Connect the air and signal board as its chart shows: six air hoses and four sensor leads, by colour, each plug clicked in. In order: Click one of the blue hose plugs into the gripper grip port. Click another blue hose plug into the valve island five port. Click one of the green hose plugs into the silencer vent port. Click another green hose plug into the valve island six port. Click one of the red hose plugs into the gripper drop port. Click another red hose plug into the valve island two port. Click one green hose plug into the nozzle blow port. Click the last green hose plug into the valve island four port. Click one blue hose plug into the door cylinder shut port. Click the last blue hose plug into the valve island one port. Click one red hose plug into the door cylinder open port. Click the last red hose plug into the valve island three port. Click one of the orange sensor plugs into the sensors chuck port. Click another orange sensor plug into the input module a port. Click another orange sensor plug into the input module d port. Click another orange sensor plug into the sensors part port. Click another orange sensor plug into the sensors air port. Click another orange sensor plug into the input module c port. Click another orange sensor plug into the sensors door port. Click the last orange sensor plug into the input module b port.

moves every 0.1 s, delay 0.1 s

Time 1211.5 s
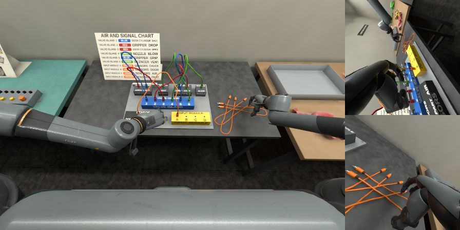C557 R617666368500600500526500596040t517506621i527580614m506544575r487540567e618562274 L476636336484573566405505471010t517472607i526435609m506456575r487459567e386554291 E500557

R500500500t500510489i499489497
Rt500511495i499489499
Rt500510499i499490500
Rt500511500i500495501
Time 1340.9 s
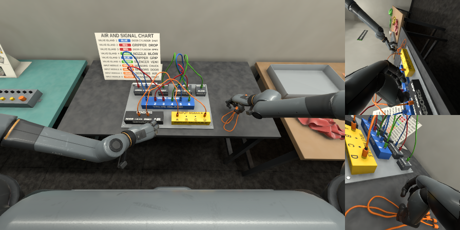C557 R588666366500600500450500587007t517530608i525563609m506544575r487540566e611552288 L468645326488573567403505476024t517474623i525433625m506432624r486432621e383553286 E500557

R500502500
R498510502
R496520504
R496523504
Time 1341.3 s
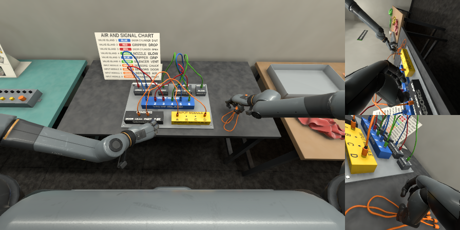C557 R587668367500600500450500587007t517530608i525563609m506544575r487540566e610553288 L468645326488573567403505476024t517474623i525433625m506432624r486432621e383553286 E500557

R497522504500499500500
R499519503
R499514502500500500500
R500511500
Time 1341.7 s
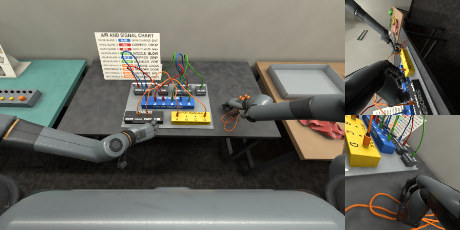C557 R586677368500600500450500586007t517530608i525563609m506544575r487540566e605560293 L468645326488573567403505476024t517474623i525433625m506432624r486432621e383553286 E500557

R501508500
R501504500
hold
hold
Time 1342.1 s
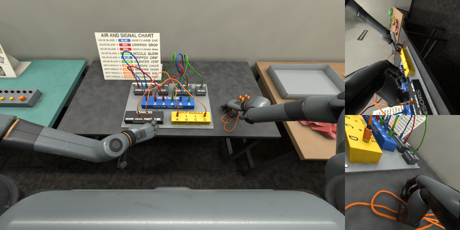C557 R586681369500600500450500587007t518530607i525563609m506544575r487540566e604562294 L468645327488573567403505476024t517474623i525433625m506432624r486432621e383553286 E500557

hold
hold
Rt500505500i500495500
R500502500
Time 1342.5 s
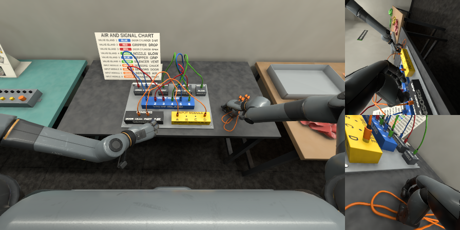C557 R586681369500600500450500587007t518530607i525563609m506544575r487540566e604562294 L468645327488573567403505476024t517474623i525433625m506432624r486432621e383553286 E500557

Ri500495500
Ri500495500
Rt500503500i500495500
Ri500495500
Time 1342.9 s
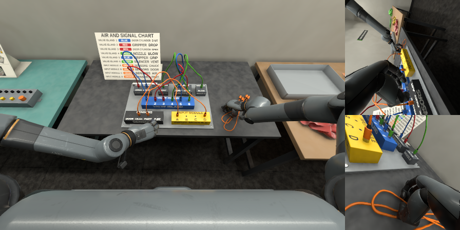C557 R586681369500600500450500587000t517533607i525557609m506544575r487540566e604562294 L468645327488573567403506476024t517474623i525433625m506432624r486432621e383553286 E500557

Rt500503500i500495500
Rt500504500i500495499
Ri500495499
Rt500499500i500495499
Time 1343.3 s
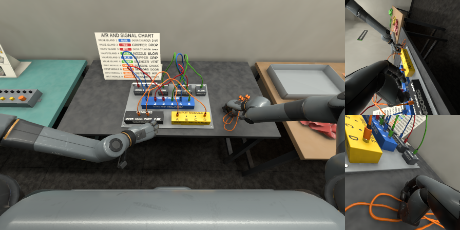C557 R586680369500600500450500587000t517535608i524552609m506544575r487540566e604562294 L468645327488573567403506476024t517473623i525433625m506432624r486432621e383553286 E500557

Rt500502499i500497499m500500499
Rt501505498i500495497m500500497r500500498
Rt501509497i500494496r500500497
Rm500500497
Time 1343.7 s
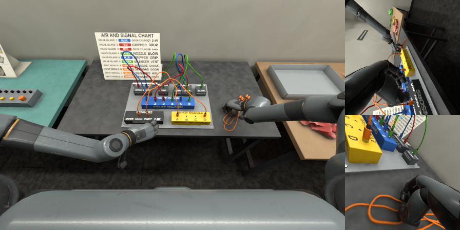C557 R586680369500600500450500587000t517534608i524550609m506544574r487540566e604562294 L468645326488573567403506476024t517474623i525433625m506432624r486432621e383553286 E500557

Rm500500497r500500497
Rm500500497r500500497
Rm500500497
Rm500500497r500500497
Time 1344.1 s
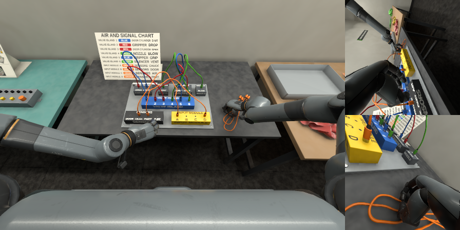C557 R586680369500600500450500587000t518535608i524550609m506544570r487540562e604562294 L468645327488573567403505476024t517474623i525433625m506432624r486432621e383553286 E500557

Rm500500497
Rm500500497r500501497
Rm500500497
Rr500501498
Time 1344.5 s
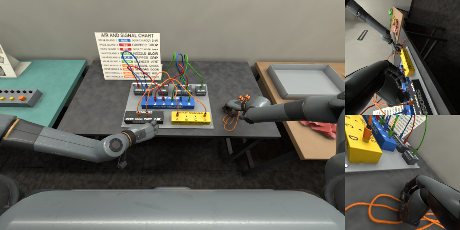C557 R586680369500600500450500587000t518535608i524550609m506544566r487540559e604562294 L468645327488573567403505476024t517474623i525433625m506432624r486432621e383553286 E500557

Rm500501498r500501498
Rr500501499
Rr500501499
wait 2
R500498500
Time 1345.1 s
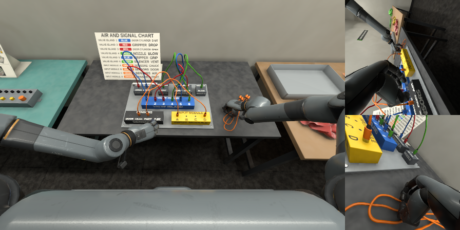C557 R586680369500600500450500587000t518535608i524550609m506545564r486542556e604562294 L468645327488573567403505476024t517474623i525433625m506432624r486432621e383553286 E500557

R500494500
R501488501499500501500
R502482501499500502500
R502475501499500503500
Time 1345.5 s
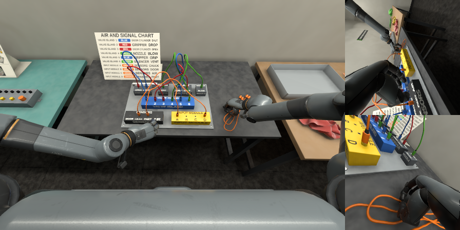C557 R586677369499600499450500587000t518535608i524550609m506545564r486542556e604559294 L468645326488573567403505476024t517474623i525433625m506432624r486432621e382553286 E500557

R504470501498500504500e499471503
R504463502497500505500e500469502
R505459502496500506500e500469500
R506456502496501506500e503470495
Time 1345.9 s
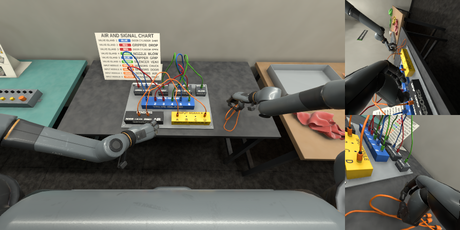C557 R588663370493600496450500587000t518535608i524550609m506545564r486542556e604548296 L468646326488573567403505476024t517474623i525433625m506432624r486432621e383554286 E500557

R506454501496501506500e504471492
R506451502496502506500e507473487
R506451502496503506500e509477484
R506451502497505505500e509478482
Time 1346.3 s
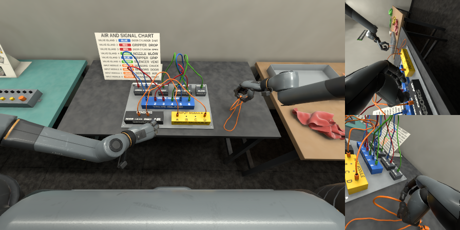C557 R590642370484598492453500588000t518535608i524550609m506545564r486542556e607536292 L468645326488573567403505476024t517474623i525433625m506432624r486432621e383553286 E500557

R506452502498506504500e509480481
R505451502498506504500e509482479
R505451502498507503500e508483479
R505451502498508503500e507485479
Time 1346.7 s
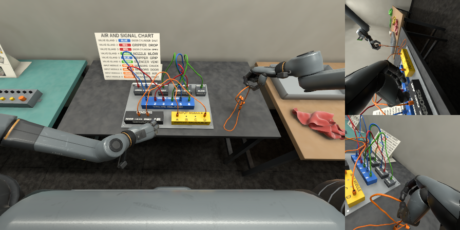C557 R592621371478597491461500592000t518535608i524550609m506545564r486542556e611526283 L468645326488573567403505476024t517474623i525433625m506432624r486432621e383553286 E500557

R504450502499508503500e507487479
R504451502499508503500e506489479
R504451502499508503500e506492481
R505451501499508503500e506495482
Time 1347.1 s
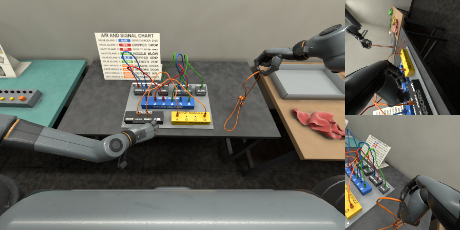C557 R594599372473596493473500596000t518535608i524550609m506545564r486542556e614520273 L468645326488573567403505476024t517474623i525433625m506432624r486432621e383553286 E500557

R505452502499508503500e505497484
R504456502499508503500e504499487
R503461501499507502500e504501489
R503467501499505502500e503502493
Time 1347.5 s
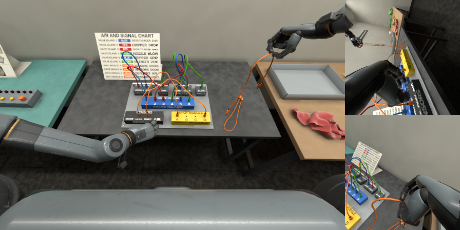C557 R596579373468595496485500599000t518535608i524550609m506545564r486542556e616519266 L468645326488573567403505476024t517474623i525433625m506432624r486432621e383553286 E500557

R503474501499504502500
R502480501499503501500
R501485500500502501500
R500492500
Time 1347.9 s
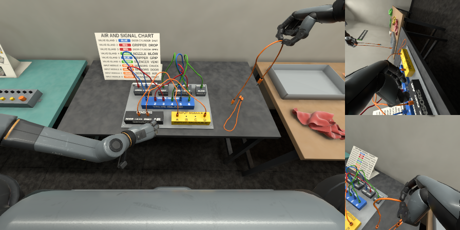C557 R597569373466594497490500600000t518535608i524550609m506545564r486542556e617519263 L468645326488573567403505476024t517474623i525433625m506432624r486432621e383553286 E500557

hold
hold
hold
hold
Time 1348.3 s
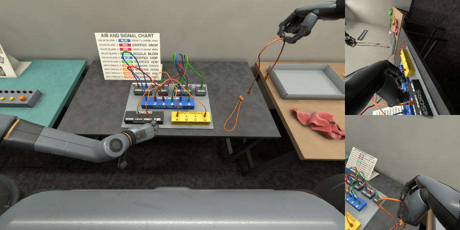C557 R597567373466594497491500600000t518535608i524550609m506545564r486542556e617519263 L468645326488573567403505476024t517474623i525433625m506432624r486432621e383553286 E500557

hold
hold
hold
R500500500500501500500
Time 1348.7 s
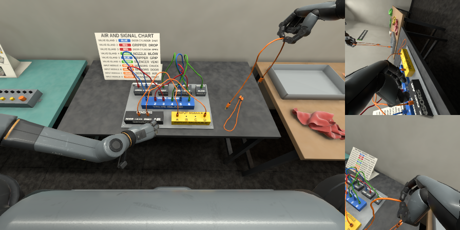C557 R597568373466594497491500600000t518535608i524550609m506545564r486542556e617519263 L468645326488573567403505476024t517474623i525433625m506432624r486432621e383553286 E500557

hold
R500499499500500500500
R500499499
hold
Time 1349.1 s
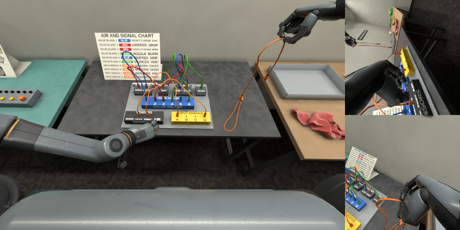C557 R597568373466594497491500600000t518535608i524550609m506545564r486542556e617519263 L468645326488573567403505476024t517474623i525433625m506432624r486432621e383553286 E500557

R500500500
hold
hold
hold
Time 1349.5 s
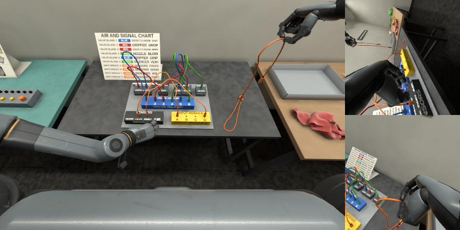C557 R597568373466594497491500600000t518535608i524550609m506545564r486542556e617519263 L468645326488573567403505476024t517474623i525433625m506432624r486432621e383553286 E500557

hold
hold
hold
hold
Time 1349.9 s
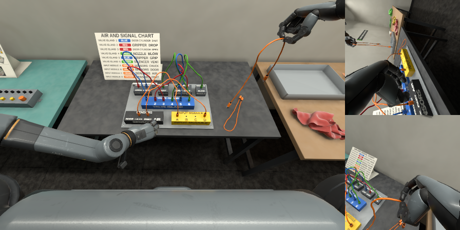C557 R597568373466594497491500600000t518535608i524550609m506545564r486542556e617519263 L468645326488573567403505476024t517474623i525433625m506432624r486432621e383553286 E500557

hold
hold
hold
hold
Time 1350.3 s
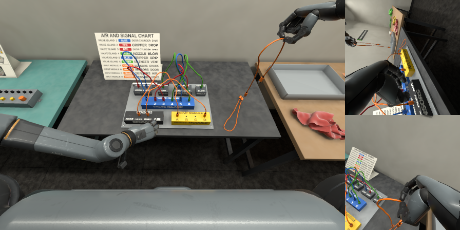C557 R597568373466594497491500600000t518535608i524550609m506545564r486542556e617519263 L468645326488573567403505476024t517474623i525433625m506432624r486432621e383553286 E500557

hold
hold
hold
hold
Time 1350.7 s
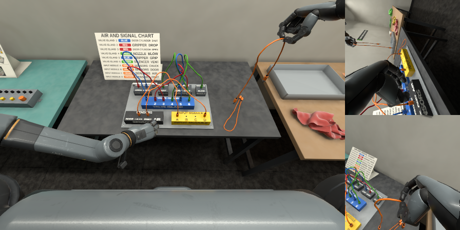C557 R597568373466594497491500600000t518535608i524550609m506545564r486542556e617519263 L468645326488573567403505476024t517474623i525433625m506432624r486432621e383553286 E500557

hold
hold
hold
hold
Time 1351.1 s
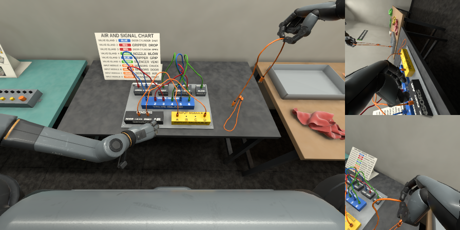C557 R597568373466594497491500600000t518535608i524550609m506545564r486542556e617519263 L468645326488573567403505476024t517474623i525433625m506432624r486432621e383553286 E500557

hold
hold
hold
hold
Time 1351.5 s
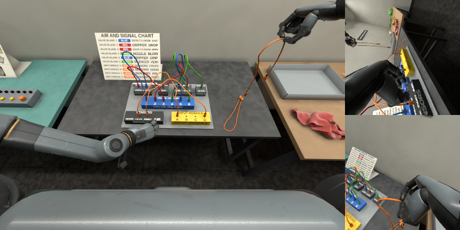C557 R597568373466594497491500600000t518535608i524550609m506545564r486542556e617519263 L468645326488573567403505476024t517474623i525433625m506432624r486432621e383553286 E500557

hold
hold
hold
hold
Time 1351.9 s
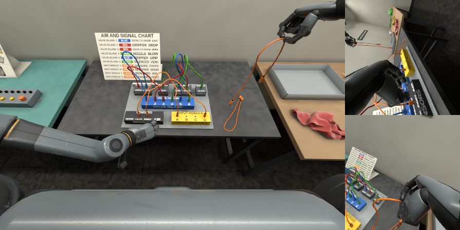C557 R597568373466594497491500600000t518535608i524550609m506545564r486542556e617519263 L468645326488573567403505476024t517474623i525433625m506432624r486432621e383553286 E500557

hold
hold
hold
hold
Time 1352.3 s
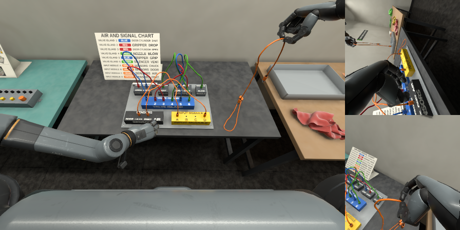C557 R597568373466594497491500600000t518535608i524550609m506545564r486542556e617519263 L468645326488573567403505476024t517474623i525433625m506432624r486432621e383553286 E500557

hold
hold
hold
hold
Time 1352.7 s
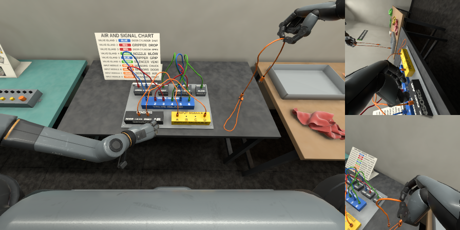C557 R597568373466594497491500600000t518535608i524550609m506545564r486542556e617519263 L468645326488573567403505476024t517474623i525433625m506432624r486432621e383553286 E500557

hold
hold
hold
hold
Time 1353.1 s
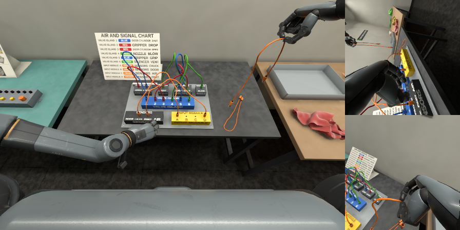C557 R597568373466594497491500600000t518535608i524550609m506545564r486542556e617519263 L468645326488573567403505476024t517474623i525433625m506432624r486432621e383553286 E500557

hold
hold
hold
hold
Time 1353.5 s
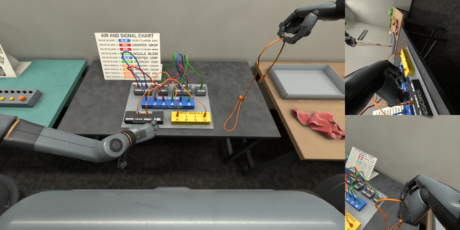C557 R597568373466594497491500600000t518535608i524550609m506545564r486542556e617519263 L468645326488573567403505476024t517474623i525433625m506432624r486432621e383553286 E500557

hold
hold
hold
hold
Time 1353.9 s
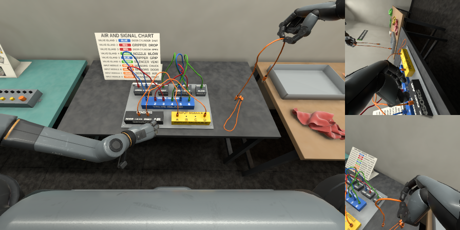C557 R597568373466594497491500600000t518535608i524550609m506545564r486542556e617519263 L468645326488573567403505476024t517474623i525433625m506432624r486432621e383553286 E500557

hold
hold
hold
hold
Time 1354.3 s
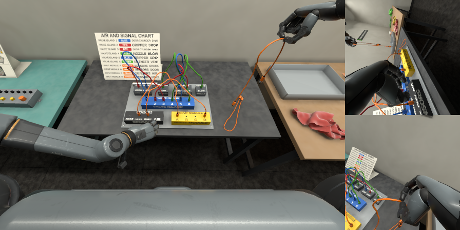C557 R597568373466594497491500600000t518535608i524550609m506545564r486542556e617519263 L468645326488573567403505476024t517474623i525433625m506432624r486432621e383553286 E500557

hold
hold
hold
hold
